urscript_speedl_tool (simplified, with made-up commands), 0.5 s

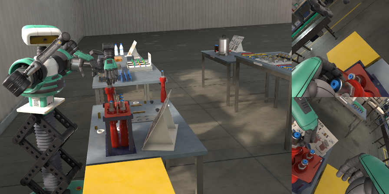R -322 309 1549, 0 100 -1, 100 0 7, 38, tips 15 20 125, 21 73 126, 4 73 126, -12 74 122, -28 76 109. L -242 395 1714, -1 100 -1, -13 1 99, 20, tips 16 -29 124, 21 -65 124, 4 -63 125, -13 -61 122, -28 -62 110. Base. Camera 799, -2 28 96, 100 5 0

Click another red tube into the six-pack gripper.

right: speedl(in_tool([0.000, 0.000, 0.000, 0.00, 0.00, 0.00]), a=5)
right: rq_move(154)
right: set_thumb([0.000, 0.000, 0.000])
right: set_index([0.000, 0.000, 0.000])
right: set_middle([0.000, 0.000, 0.000])
right: set_ring([0.000, 0.000, 0.000])
right: set_little([0.000, 0.000, 0.000])
left: speedl(in_tool([0.000, 0.000, 0.162, -0.01, 0.00, 0.01]), a=5)
left: rq_move(241)
left: set_thumb([0.000, 0.000, 0.000])
left: set_index([0.000, 0.000, 0.000])
left: set_middle([0.000, 0.000, 0.000])
left: set_ring([0.000, 0.000, 0.000])
left: set_little([0.000, 0.000, 0.000])
set_base([0.000, 0.000, 0.000])
